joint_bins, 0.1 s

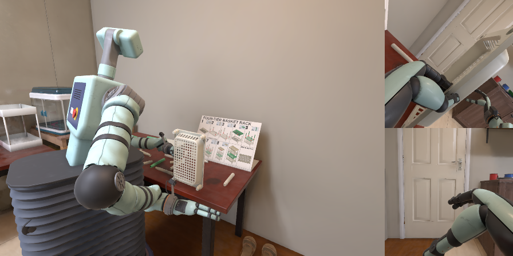R joints -30 53 -25 124 83 110 -46, 252 -479 682, 76 -37 -53, -11 -88 46, 81, tips 13 -10 103, 20 89 104, 5 90 105. L joints 37 18 -49 95 115 -41 28, 351 -148 757, -65 -76 0, -76 65 10, 0, tips 13 -33 103, 18 -41 105, 3 -43 104. Torso joints 132. Base. Camera -140 -850 1109, 63 74 -24, 77 -64 2

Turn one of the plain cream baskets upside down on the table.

126 128 128 129 123 128 128 255 128 130 128 128 124 129 128 126 128 126 126 130 125 133 124 122 0 128 128 128 128 128 128 128 128 128 128 128 128 128
